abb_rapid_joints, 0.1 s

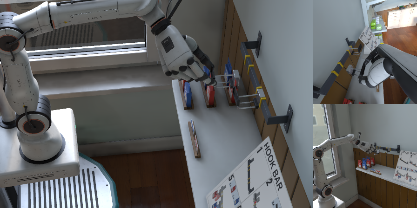R joints 0 -7 96 -72 75 107, 634 -168 1065, 70 -13 -70, -18 -98 0, 31, tips 21 31 176, 22 102 178, 9 64 89, -14 61 79, -31 59 72. Torso joints 240. Base. Camera 275 -1226 2085, 12 68 -72, 98 -19 -1
MoveAbsJ [0.1,-7.2,96.0,-71.8,75.4,107.2], vmax, fine, tool0;
g_MoveTo 31.2;
Set_thumb [20.8,30.8,176.2];
Set_index [22.0,102.5,177.9];
Set_middle [8.8,64.2,88.7];
Set_ring [-14.2,61.1,79.5];
Set_little [-31.4,59.2,72.0];
Set_torso [240.3];
Set_base [0.0,0.0,0.0];

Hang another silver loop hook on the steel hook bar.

MoveAbsJ [0.9,-8.1,91.6,-67.4,73.3,99.8], vmax, fine, tool0;
g_MoveTo 16.2;
Set_thumb [23.1,59.2,169.3];
Set_index [25.0,73.7,170.8];
Set_middle [8.8,63.6,89.4];
Set_ring [-14.3,60.9,79.6];
Set_little [-30.6,59.2,72.3];
Set_base [0.2,0.1,0.0];
